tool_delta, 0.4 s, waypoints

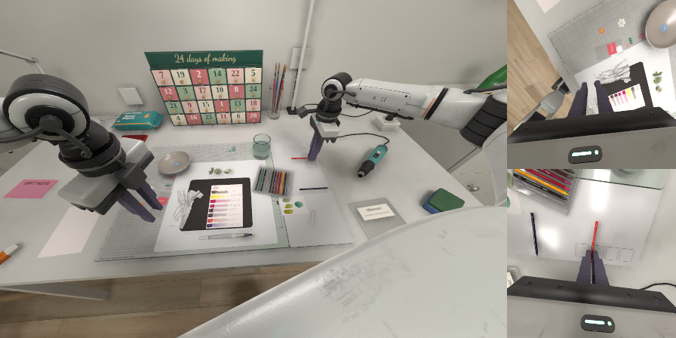R 224 455 463, 0 100 0, -3 0 100, 4. L -237 361 186, 0 100 0, 23 0 97, 20. Base. Head -22 49. Camera 479, 0 75 66, 100 0 0

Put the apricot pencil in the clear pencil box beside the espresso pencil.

R528488475500499475496 L500500500 B500500500
